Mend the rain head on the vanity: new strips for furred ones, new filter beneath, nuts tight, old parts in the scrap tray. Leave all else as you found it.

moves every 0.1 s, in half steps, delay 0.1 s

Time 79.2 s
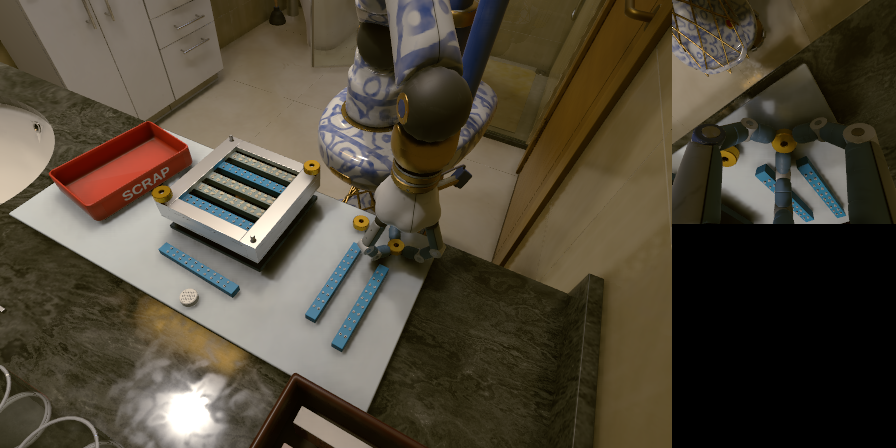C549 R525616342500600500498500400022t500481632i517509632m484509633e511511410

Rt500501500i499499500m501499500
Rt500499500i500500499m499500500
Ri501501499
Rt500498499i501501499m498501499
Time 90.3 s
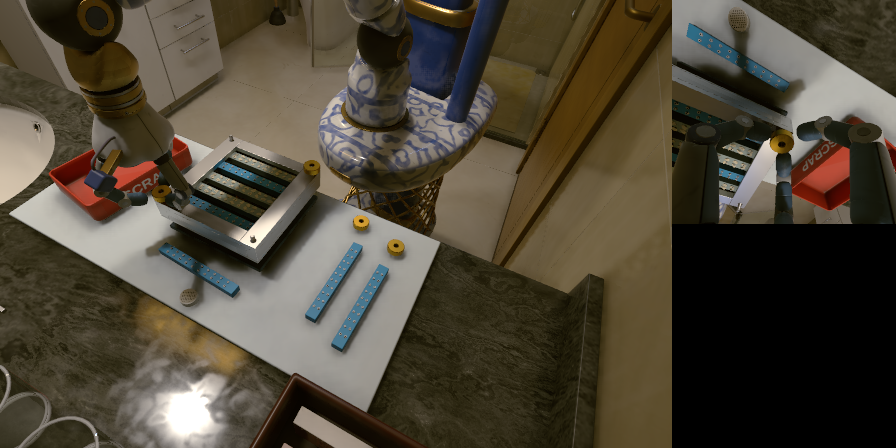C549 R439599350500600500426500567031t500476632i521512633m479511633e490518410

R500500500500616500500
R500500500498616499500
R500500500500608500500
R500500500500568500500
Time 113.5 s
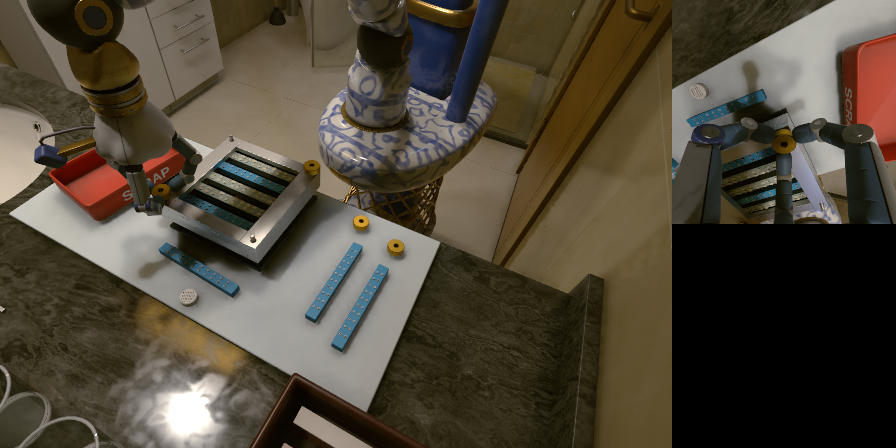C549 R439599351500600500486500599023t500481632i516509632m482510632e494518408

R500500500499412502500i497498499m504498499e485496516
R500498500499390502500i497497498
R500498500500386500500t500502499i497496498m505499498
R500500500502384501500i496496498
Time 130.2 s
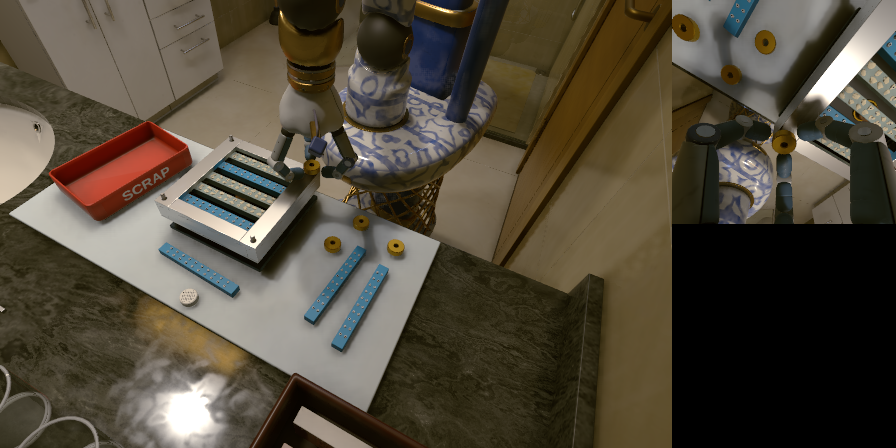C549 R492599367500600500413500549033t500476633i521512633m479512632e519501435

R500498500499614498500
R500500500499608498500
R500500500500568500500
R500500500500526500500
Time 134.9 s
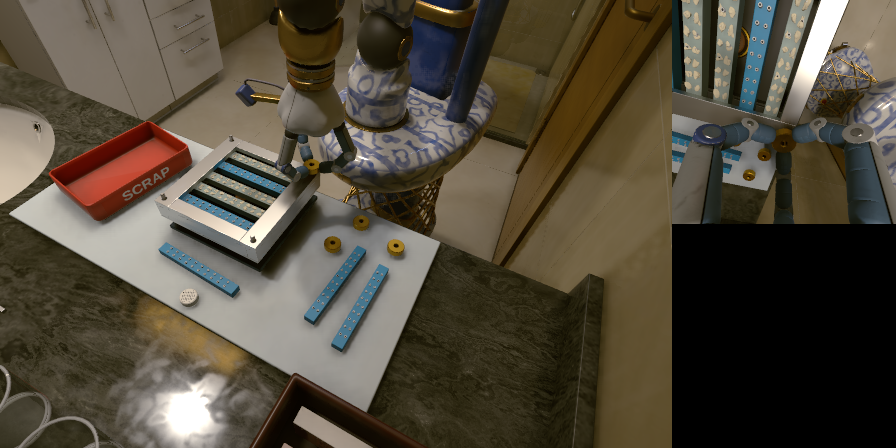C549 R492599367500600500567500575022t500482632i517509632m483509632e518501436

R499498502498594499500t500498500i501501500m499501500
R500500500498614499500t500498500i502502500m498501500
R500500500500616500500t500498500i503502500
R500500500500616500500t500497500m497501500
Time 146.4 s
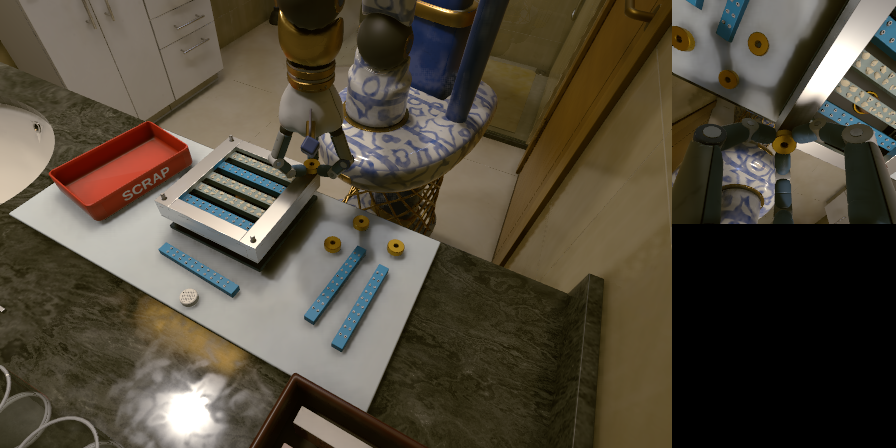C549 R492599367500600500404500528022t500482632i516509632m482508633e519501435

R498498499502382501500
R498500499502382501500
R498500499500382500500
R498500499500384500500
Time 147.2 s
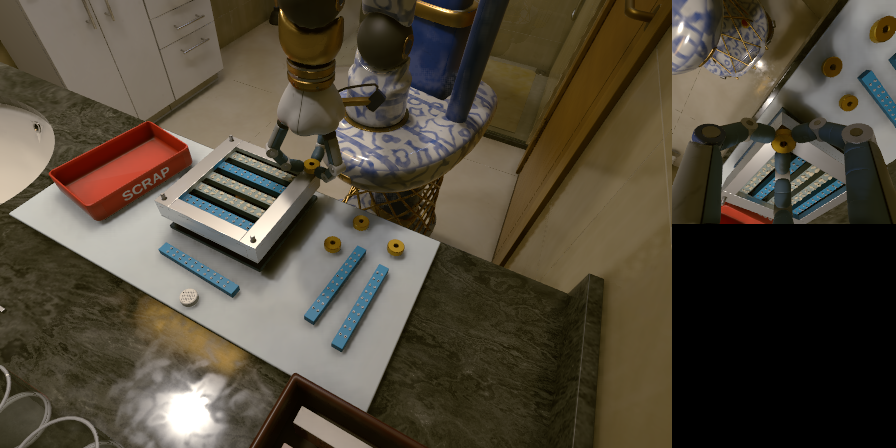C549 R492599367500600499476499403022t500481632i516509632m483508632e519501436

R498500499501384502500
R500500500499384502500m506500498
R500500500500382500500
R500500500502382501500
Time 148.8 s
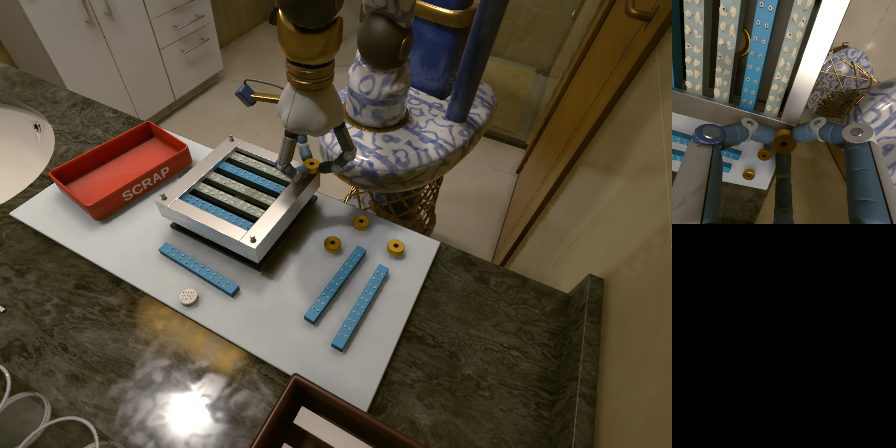C549 R492599367500600500564500577022t500481632i517508632m483509633e518501436

R500500500500516500500t500499500i500501500m499500500
R499500502500554500500t500498500i501501500m499501500
R499500502500594500500t500498500m498501500
R500500500498614499500t500497500i502502500m498501500
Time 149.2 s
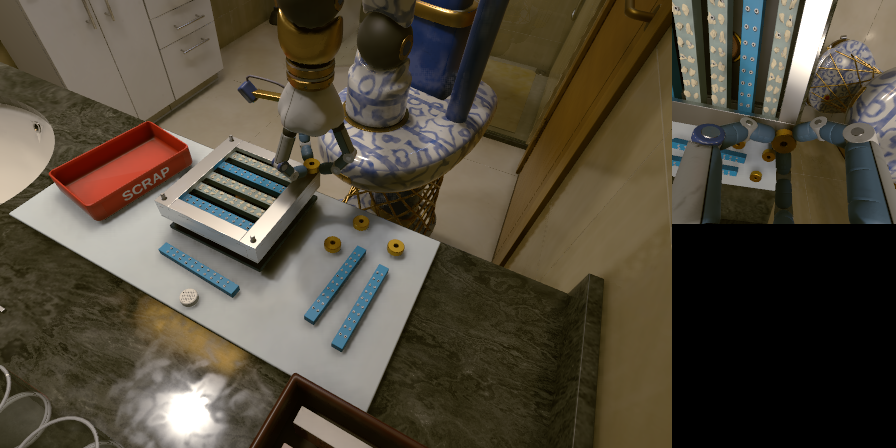C549 R492599367500600500577500564024t500480633i518509633m482510633e518501436

R501500498498616499500t500497500i503502500m497501500
R501500498501616498500
R500500500501616498500
R500500500500616500500i501501500
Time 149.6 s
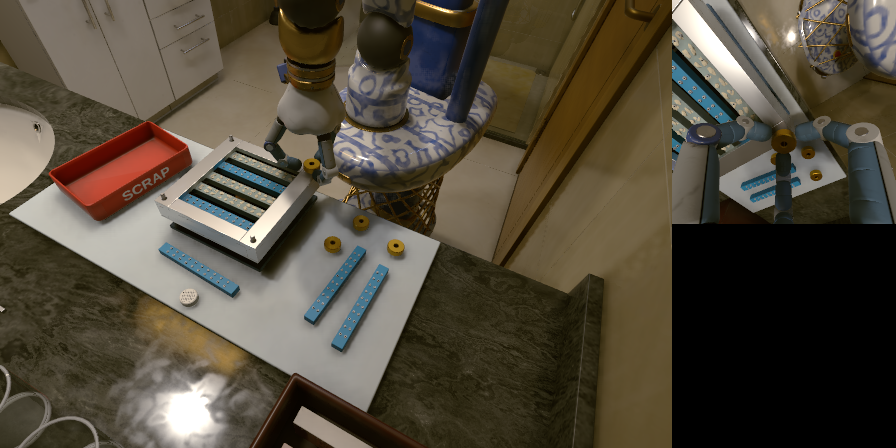C549 R492599367500600500599500485031t500477633i520511633m479511633e518501436

R500498500500616500500
R500498500501616498500
R500500500499618498500m500501499
R501500498498616499500
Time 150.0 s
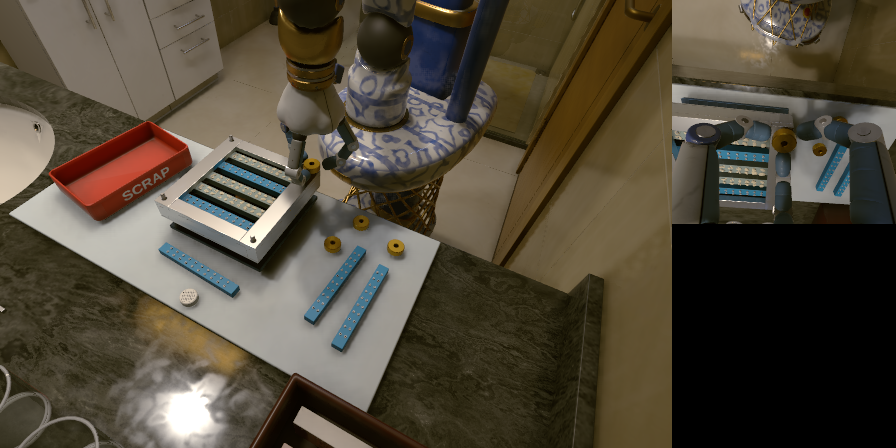C549 R492599367500600500554500416032t500476633i521512633m479511633e519501435

R500500500500616500500
R498500499501616498500
R500500500501616498500
R500500500500618500500
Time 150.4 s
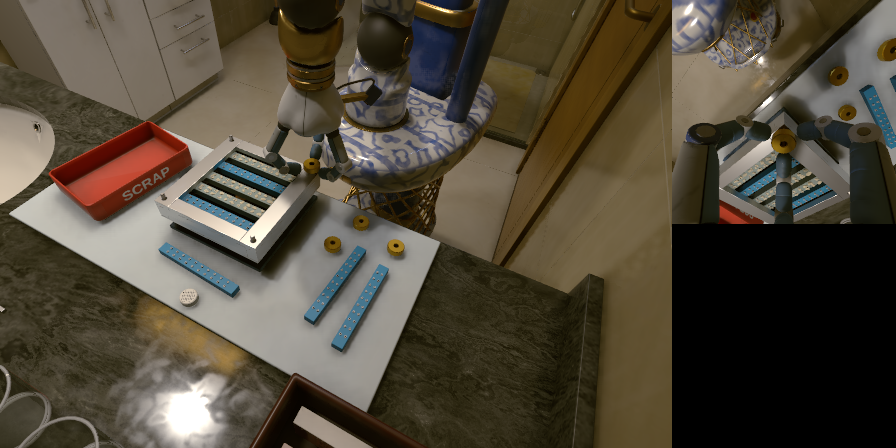C549 R492599367500600500461500408032t500476633i521512633m479512632e519501435

R500500500500618500500
R500500500498616499500
R500500500498616499500
R500498500500616500500
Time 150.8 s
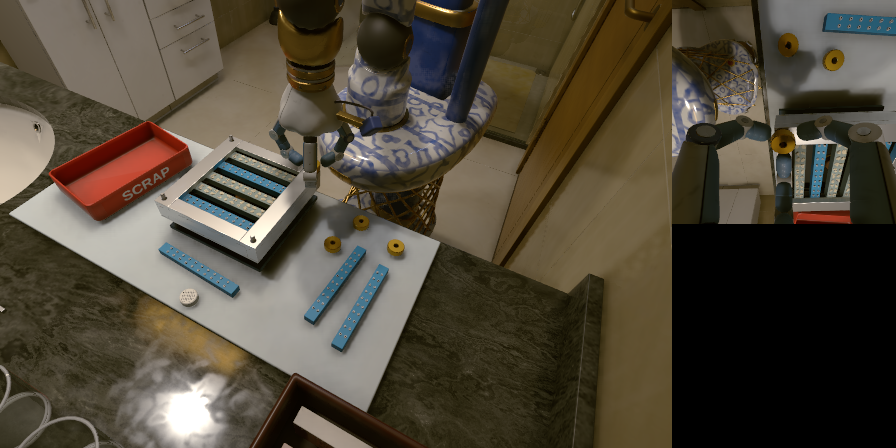C549 R492599367500600500409500459032t500476633i521512633m479512632e519501435

R501498498501616498500
R501500498501616498500
R500500500500616500500
R500500500500616500500
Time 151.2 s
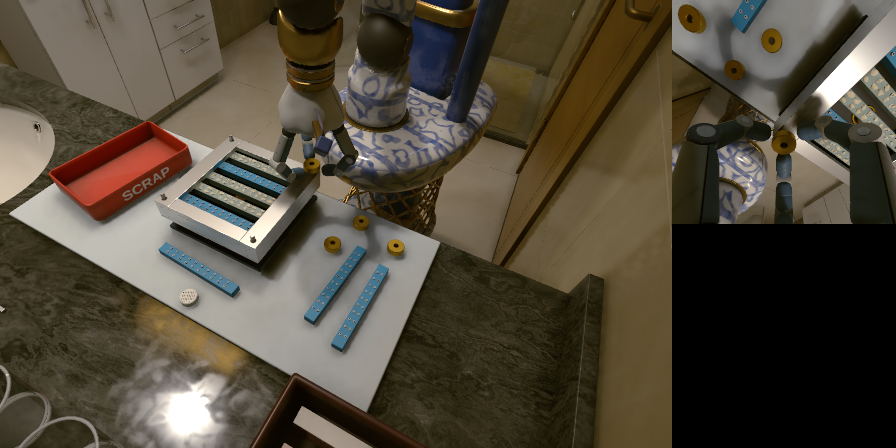C549 R492599367501600500414500552032t500476633i521512633m479512632e519501435

R500500500498616499500
R500500500498618499500
R500500500500610500500
R500500500500570500500
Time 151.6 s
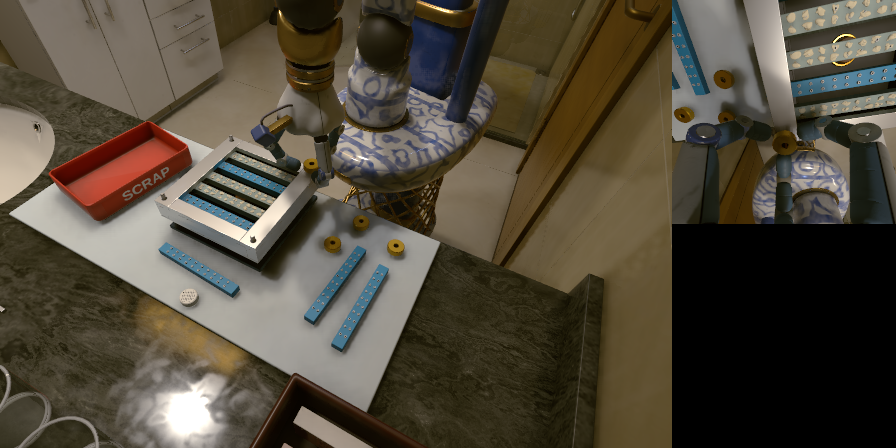C549 R492599367500600500483501598032t500476633i521512633m479512632e519501435

R500500500
hold
hold
Rt500503500i497499499m502499500
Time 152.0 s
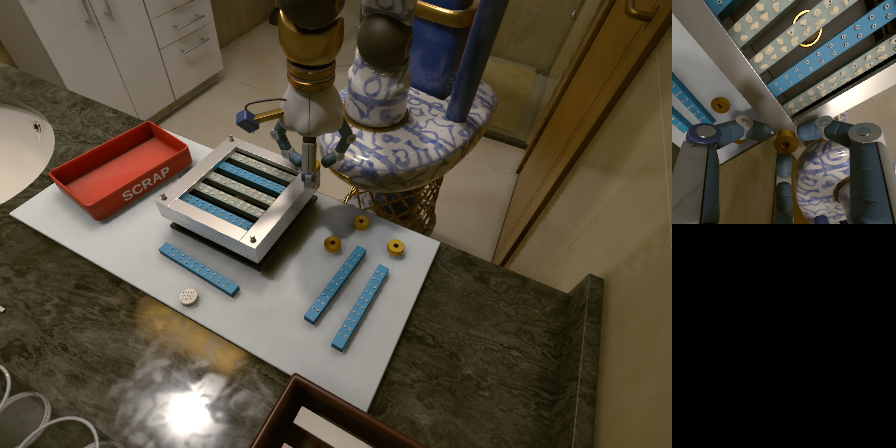C549 R492599367500600500503500600032t500476633i521512633m479512632e519501435

Rt500505500i495498499m504498500
Ri495498500
Rt500504500i496498500m504498500
Rt500503500i501500500m504498500
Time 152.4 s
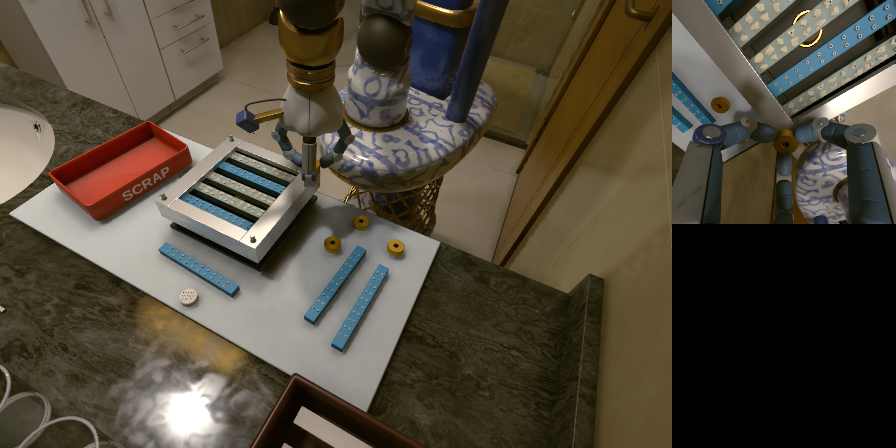C549 R492599367500600500503500600024t500481633i517510633m482510633e519501435

Rt500503500m499500500
Rt500500499i497498498m502499498
Rt500501498i493497497m504498497
R500500500500492500500
R500498500500452500500
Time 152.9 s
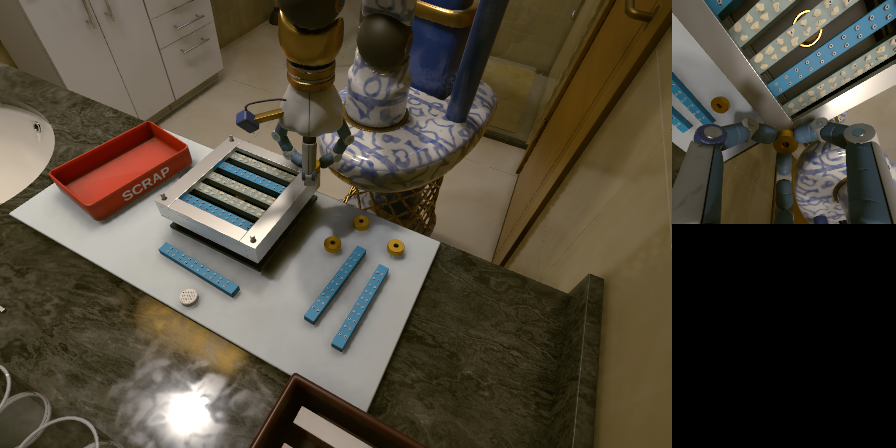C549 R492599367500600500501500600022t500482632i517510632m483510632e519501435

R500498500500410500500i496498498
R500498500502388501500i496497498m505498498
R500498500502384501500t500502499i496496498
R500500500500382500500m506498497
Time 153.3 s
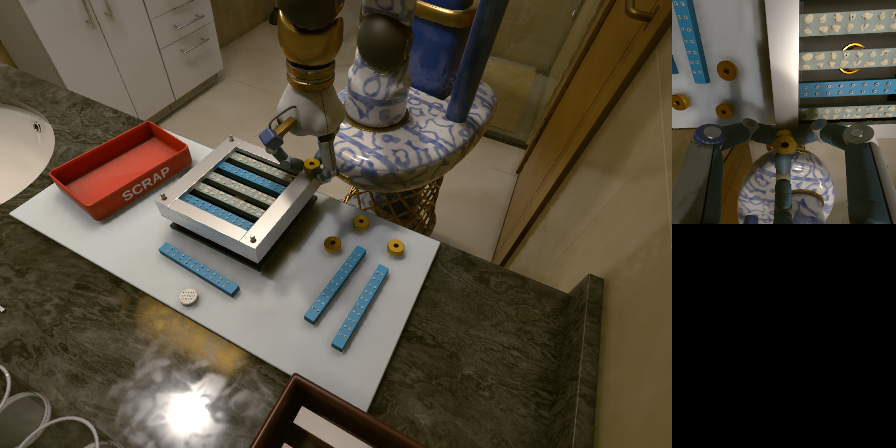C549 R492599367500600500433500574022t500482632i516510632m482509632e519501435

R500500500500382500500t500503498i495496497m507498497
R500498500500382500500
R498498499500382500500
R498498499500382500500i496496497m507499497
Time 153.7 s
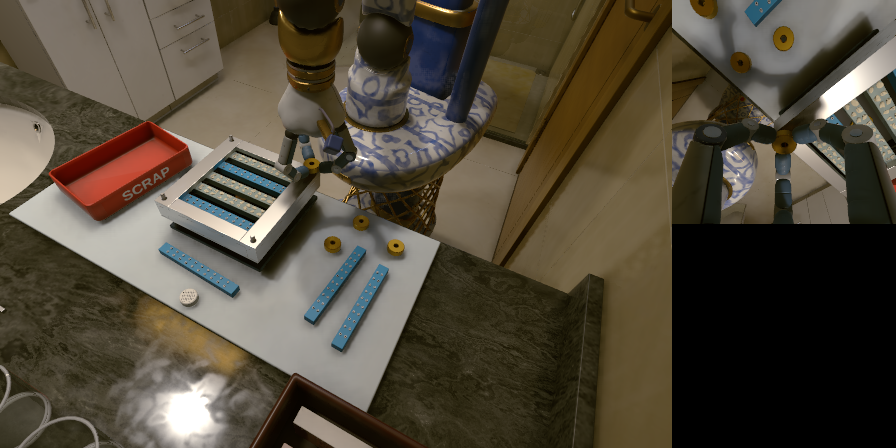C549 R492599367500600500400500508021t500482632i515510632m483509632e519501435

R498498499500382500500
R498498499500382500500
R498498499500382500500
R498500499500384500500
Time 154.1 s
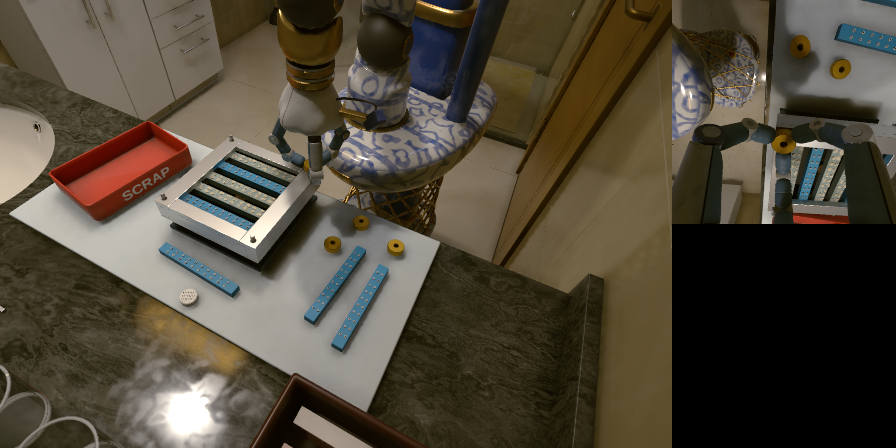C549 R492599367501600500437501422021t500481632i516509632m484509632e519501435

R500500500500384500500
R500498500499382502500
R498498499499382502500
R498498499502382501500
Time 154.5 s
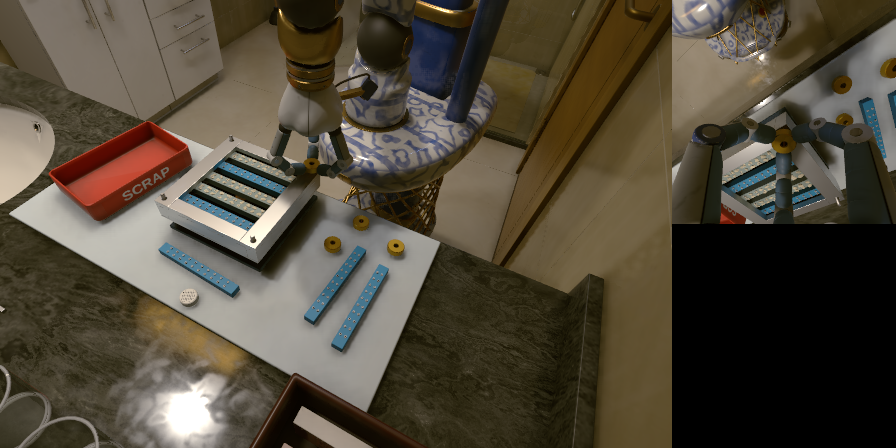C549 R492599367500600500518500402021t500482632i516509632m484509632e519501435

R500498500502382501500
R500500500500382500500
R500500500500382500500m504497497
R500500500500384500500
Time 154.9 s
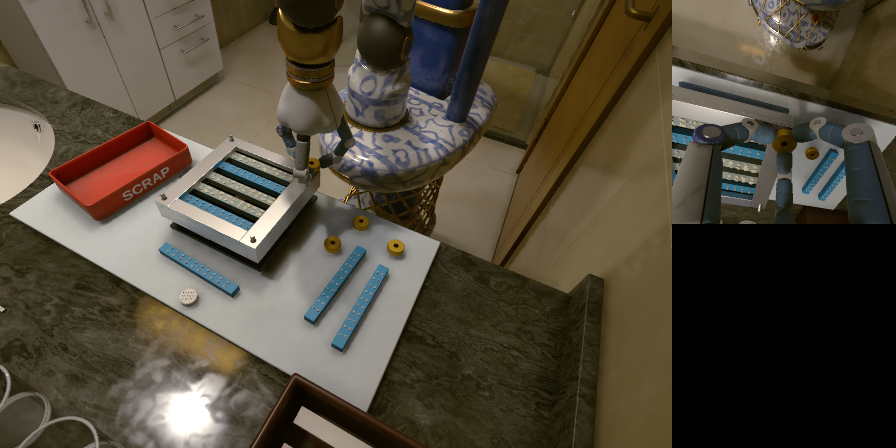C549 R492599367500600500587500450021t500482632i517508633m484510632e518501435

R499498502500384500500
R499498502500382500500
R500500500499382502500
R500498500499384502500
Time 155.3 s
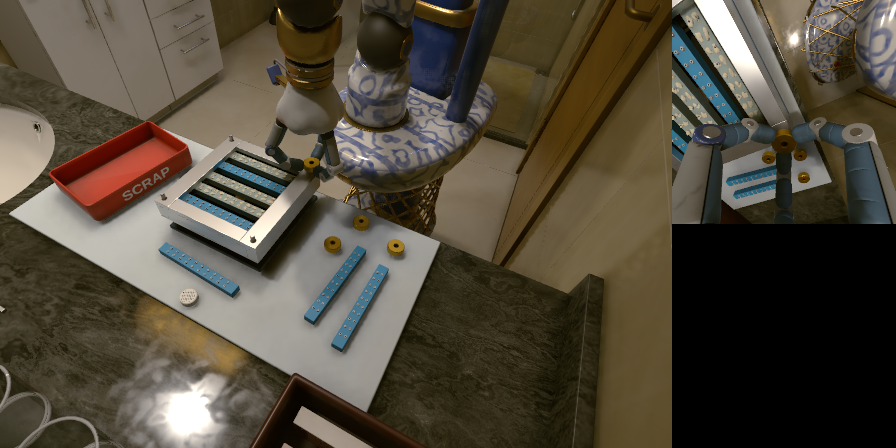C549 R492599367500600500594500533021t500482632i517509632m484509632e518501436

R499496502500392500500
R500492500500430500500
R500492500500474500500
hold
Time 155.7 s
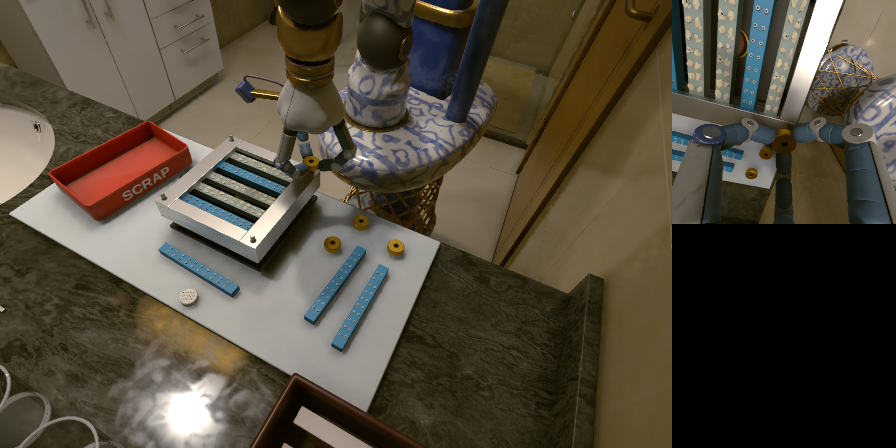C549 R492598367500600500565500576021t500482632i517509632m484509632e519501436

R499498502500500500500
hold
R500498500
R499496498500504500500
R498482491500524500500
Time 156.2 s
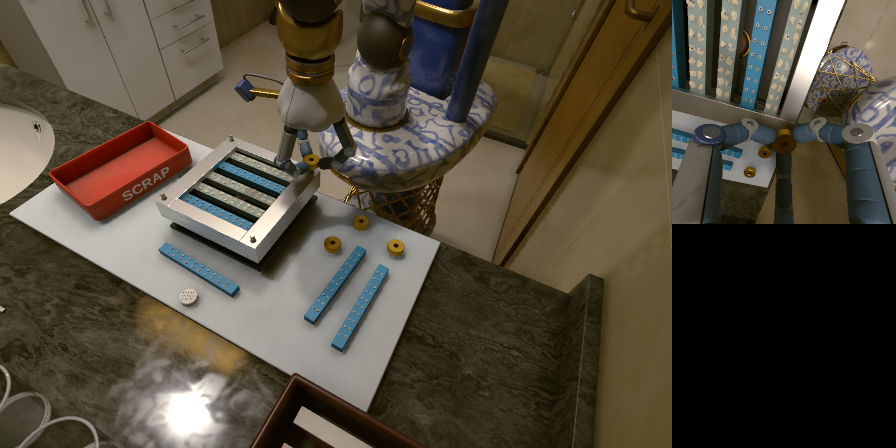C549 R492597367500600500565500576021t500482632i517509632m484509632e519501436

R497470482500550500500
R495478463500578500500
R493494446500596500500
R491504439501604498500
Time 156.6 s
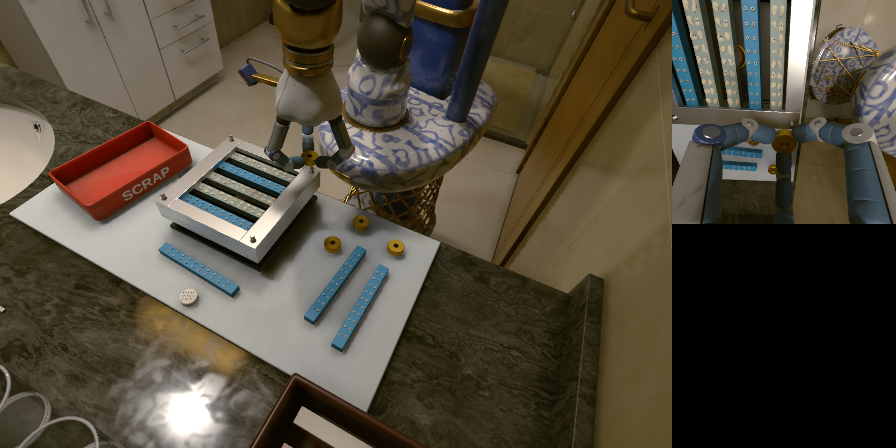C549 R491593363500600500587500550021t500482632i517509632m484509632e517501434

R493506439498604499500
R493508439498606499500
R493508439498606499500
R491506439500606500500
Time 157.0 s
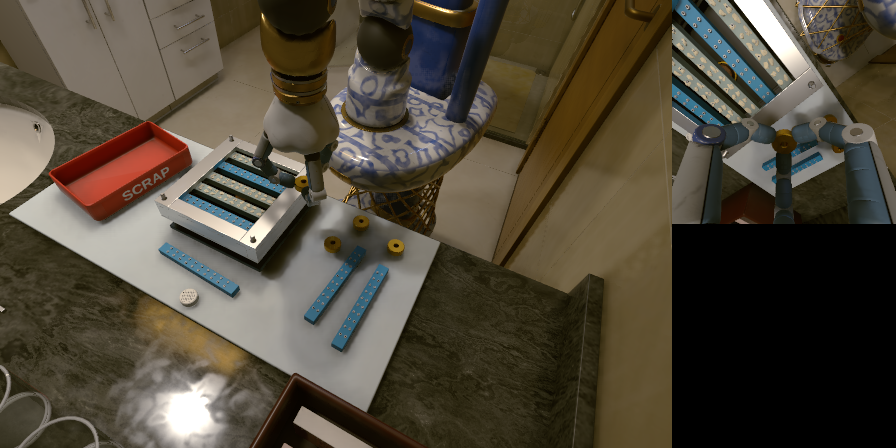C549 R490594350500600500597500476021t500482632i517509632m484509632e512505423

R491506439500606500500
R491508439498606499500
R491508439498606501500
R491506439498606501500
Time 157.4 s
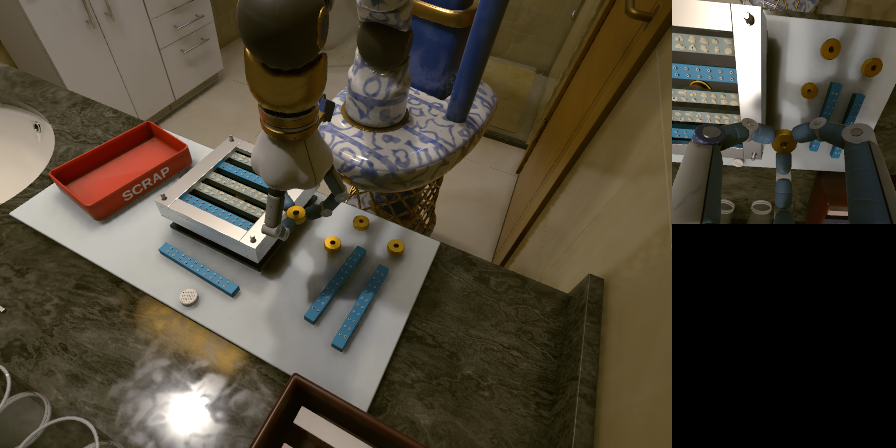C549 R488596337500600501552500415021t500482632i517509632m484509632e509510411

R493508441498604499500
R493512441498604499500
R492518443500604500500t500503499i494497497m504497498
R494534457500596500500
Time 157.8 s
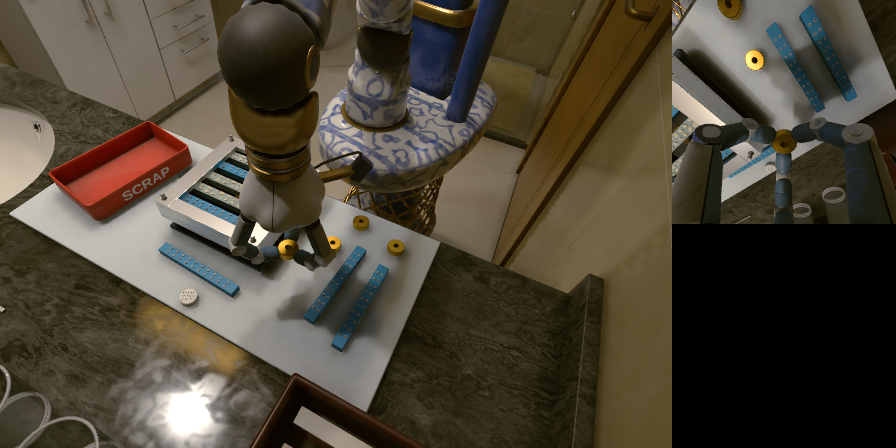C549 R486598324500600500478501403021t500482632i517509632m484509632e510517400

R496552472498582499500
R498562487498550501500
R499564496
R500554500
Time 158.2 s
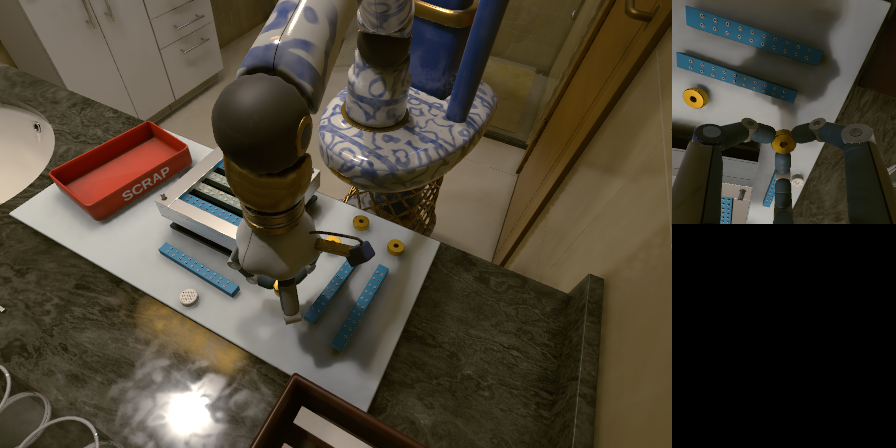C549 R485608317500600501428501430021t500481632i516509632m483508632e511524391

R500538500
R499518502
hold
hold
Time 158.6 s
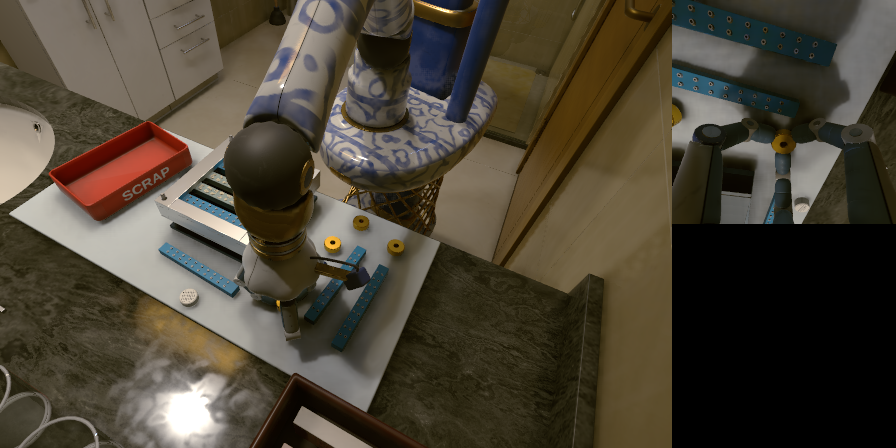C549 R485617317500600501428500431021t500481632i516509632m483508632e510526389

R500500500i497498498m504498498
Rt500501499i499499499m501499499
Rt500499500i501500500m499500500
Rt500498500i501501500m499501500
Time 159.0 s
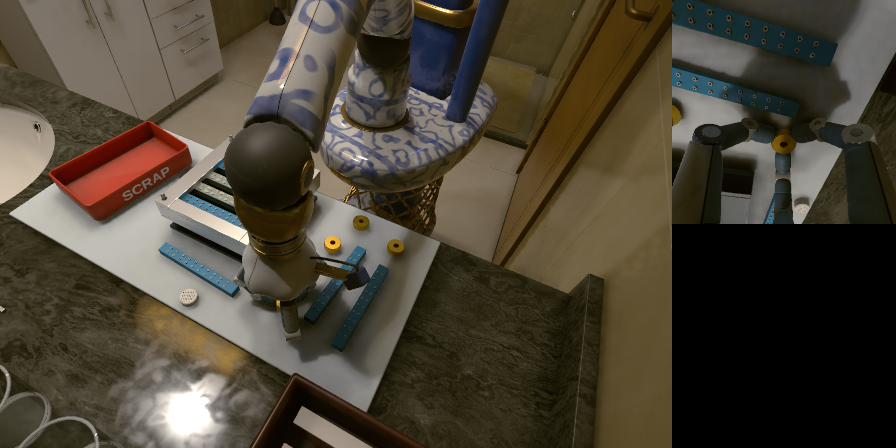C549 R485617317500600500428500431023t500481632i517509633m482509632e510526389

Rt500498500i501501500m498501500
Rt500497500i502501500m498501500
Rt500495500i505503500m496503500
hold
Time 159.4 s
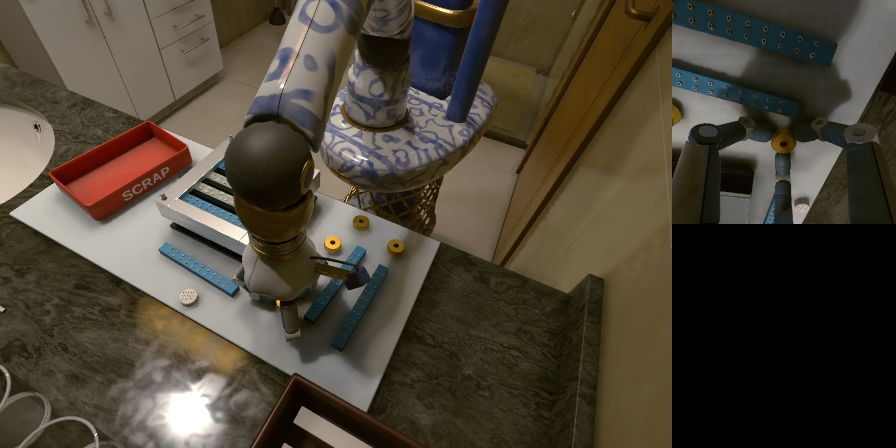C549 R485617317500600500428500431029t500477633i519511633m480510633e510526389

hold
Rt500499500
R500494500m500501500
R500474500m500501500
R500450500
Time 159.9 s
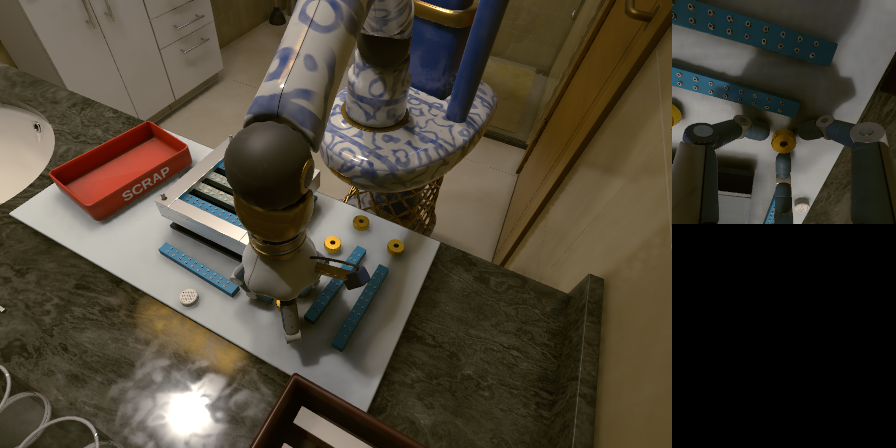C549 R485616317500600500428500431035t500474633i522513633m478512633e510526389

R499424502
R499410502
R499414502
R500428500
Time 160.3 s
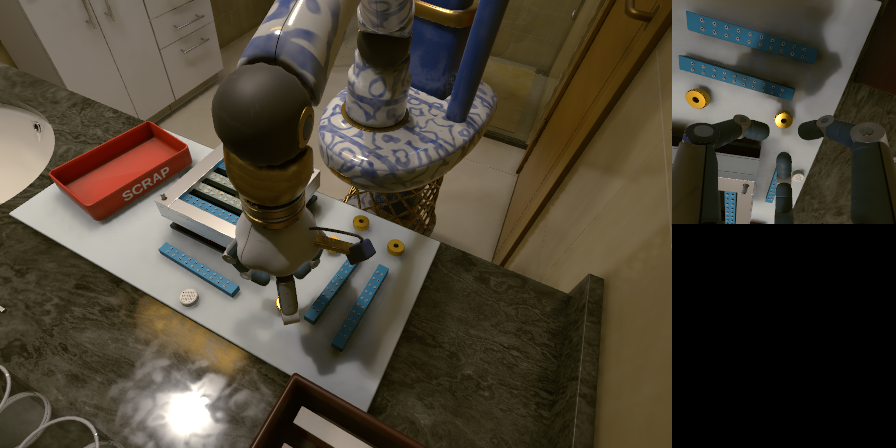C549 R485599317500600500428500431036t500474633i522513633m478513633e511522393

R500458500
hold
hold
hold
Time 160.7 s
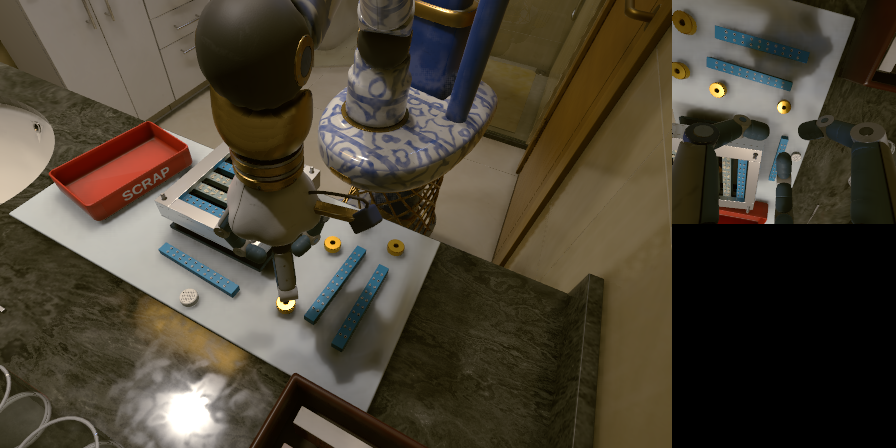C549 R485592317500600500428500431036t500474633i522513633m478513633e511522394

Rt500498502i502502502m498501502
Rt500486510i512507510m488507510
Rt500469515i530517515m470517515
Rt500458512i539523512m461523512
Rt500461503i534520503m465520503
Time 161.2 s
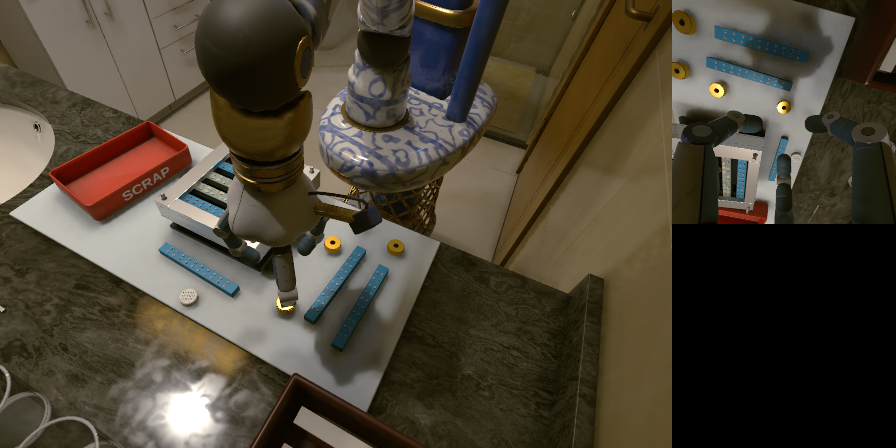C549 R485592317500600500428500431082t500451646i543524647m457525646e511522394

Rt500474498i521512498m479512498
hold
Rt500496499
hold
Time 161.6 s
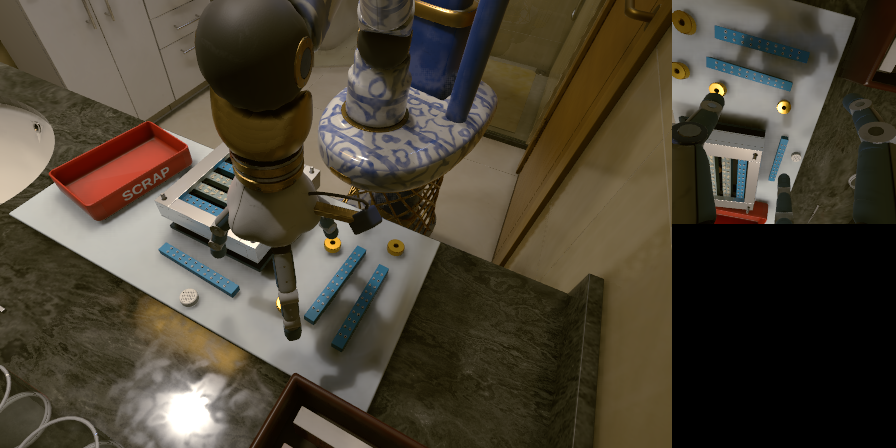C549 R485592317500600500428500431142t500419647i570540647m430540647e511522394

hold
R499492510500474500500t500511500i496498500m504497500
R498486520500448500500t500513500i491495500m509495500
R498488529500438500500t500511500i490494500m510494500
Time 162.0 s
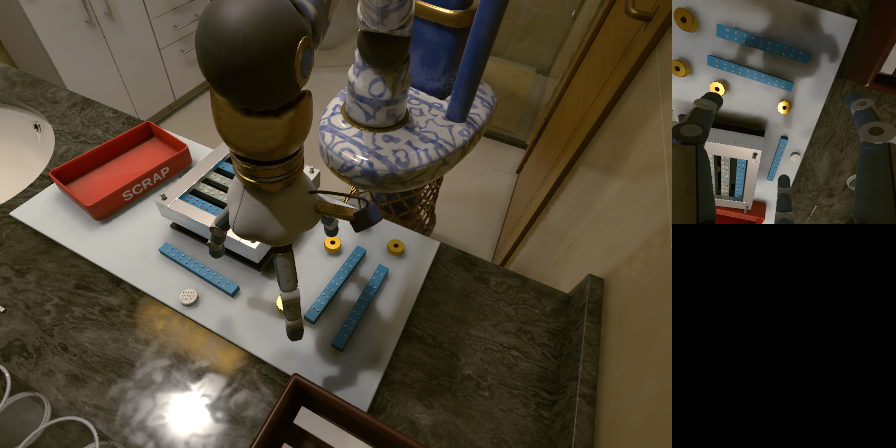C549 R485591319500600500437500422139t500425647i568539647m432539647e510520396

R498496533500436500500t500507500i491495500m510495500
R499500537500436500500t500506500i491495500m510495500
R499500537500436500500t500505500i491495500m510494500
R499500537500436500500t500505500i491495500m510494500
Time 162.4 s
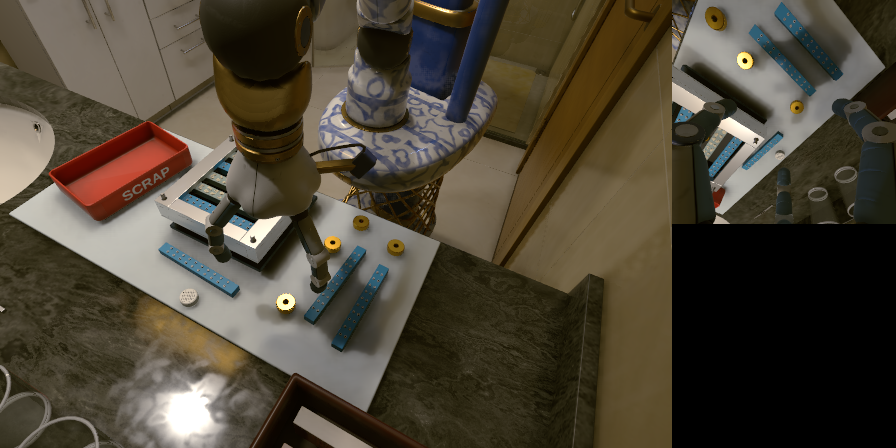C549 R485590325500600500474499403115t500434647i557533647m444533647e510516402

R497500537500436500500t500506500i491495500m510494500
R497500537502436501500t500507500i491495500m510494500
R498500535502436501500t500508500i490494500m510494500
R498500535500438500500t500508500i490494500m510494500
